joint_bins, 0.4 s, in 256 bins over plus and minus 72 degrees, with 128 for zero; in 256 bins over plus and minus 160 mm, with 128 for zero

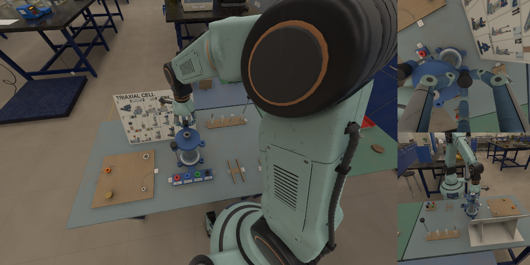R joints -24 19 101 -3 54 79, 439 197 232, 1 1 -100, 60 -80 0, 22, tips 0 -17 146, 18 10 146, -17 10 146. Torso joints 304. Base. Camera 41 198 718, 56 -9 -82, -16 -99 0

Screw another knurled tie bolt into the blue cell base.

128 129 127 128 129 217 14 128 128 128 128 128 128 128 128 128 128 128 128 128
